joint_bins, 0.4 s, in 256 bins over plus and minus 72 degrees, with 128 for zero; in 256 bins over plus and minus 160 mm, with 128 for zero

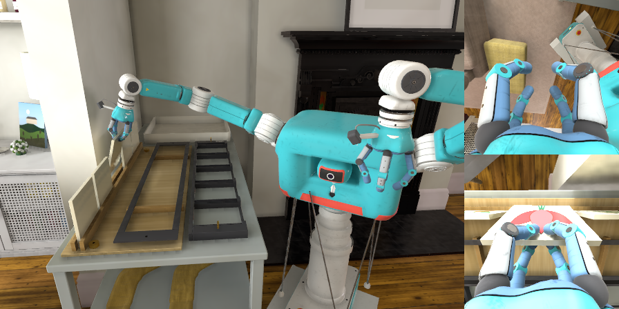R joints 131 108 -113 61 -89 88 -17, 395 -779 205, 20 -26 -95, -97 11 -23, 13, tips 0 -13 121, 13 0 122, 0 13 123, -13 0 122. L joints 133 59 -89 91 -53 98 -30, 447 151 280, 0 0 -100, 0 -100 0, 41, tips 0 28 123, 27 0 123, 0 -27 123, -27 0 123. Torso joints 237. Base. Camera 1103 174 562, -80 -49 -36, -52 85 0

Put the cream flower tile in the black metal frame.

133 146 141 161 118 144 144 0 128 128 128 129 128 129 128 128 128 128 128 128 128 128 128 128 128 128 128 84 128 128 128 128 128 128 128 128 128 128 128 128 128 128 128 128
